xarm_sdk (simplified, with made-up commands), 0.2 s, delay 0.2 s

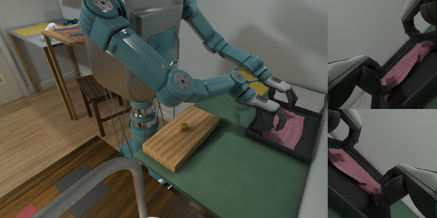R 601 37 53, 40 -6 -91, 91 -9 41, 32, tips 15 23 125, 21 70 125, 4 70 125. L 622 201 53, 40 -5 -91, -89 18 -41, 32, tips 15 -23 124, 21 -70 125, 4 -70 125. Base. Camera 554 -647 552, -43 67 -60, 84 54 -1
right.set_servo_cartesian([601.0, 37.3, 52.9, 156.0, 0.9, 84.1])
right.set_gripper_position(281)
right.move_thumb(14.9, 23.4, 124.6)
right.move_index(21.4, 70.2, 125.1)
right.move_middle(3.6, 70.0, 125.1)
left.set_servo_cartesian([622.0, 200.9, 53.0, -156.0, 1.7, -100.9])
left.set_gripper_position(287)
left.move_thumb(14.8, -22.9, 124.2)
left.move_index(21.1, -70.5, 125.4)
left.move_middle(3.9, -70.3, 125.2)
base.move(0.0, 0.0, 0.0)

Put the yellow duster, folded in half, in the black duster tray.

right.set_servo_cartesian([590.3, 38.5, 87.5, 168.1, 0.5, 84.2])
right.set_gripper_position(277)
right.move_thumb(14.8, 23.5, 124.6)
right.move_index(21.6, 69.9, 125.7)
right.move_middle(3.6, 70.1, 125.0)
left.set_servo_cartesian([611.6, 201.9, 87.8, -168.4, 0.6, -101.3])
left.set_gripper_position(284)
left.move_thumb(14.6, -22.6, 123.8)
left.move_index(21.0, -70.2, 124.9)
base.move(0.1, 0.0, 0.0)
